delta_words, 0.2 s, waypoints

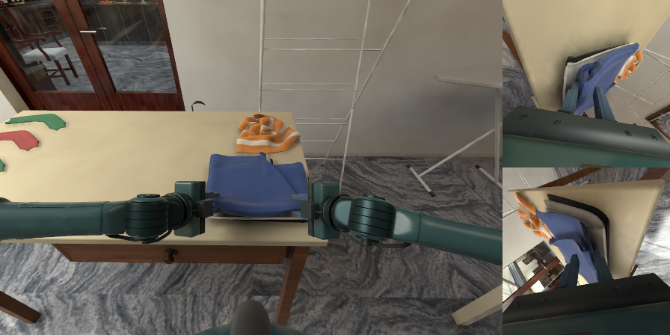R 115 427 363, -37 64 68, 0 73 -69, 28. L -94 427 370, 36 63 68, 0 -73 68, 28. Base. Head 0 40. Camera 651, 0 64 76, 100 0 0

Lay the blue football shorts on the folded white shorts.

R right 8 up 4 near 24 tipaway 0 open 1 L left 7 up 3 near 25 tipaway 0 B500500500 E500500
